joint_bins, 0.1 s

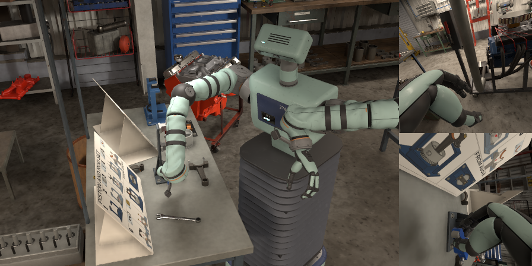R joints 108 25 -124 67 -113 125 -102, 496 -189 91, -51 -15 -84, 16 -98 8, 9, tips 13 25 104, 20 46 105, 6 49 104. L joints 145 90 -120 131 -144 121 -64, 451 344 336, 47 -1 -88, -1 -100 1, 38, tips 13 -14 105, 20 -65 105, 5 -64 106. Torso joints 217. Base. Camera 1229 813 1074, -56 -63 -53, -74 67 -2

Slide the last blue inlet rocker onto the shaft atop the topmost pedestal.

130 132 129 131 133 135 133 0 128 128 128 128 128 128 128 128 128 128 128 128 128 128 128 128 120 128 128 128 128 128 128 128 128 128 128 128 128 128
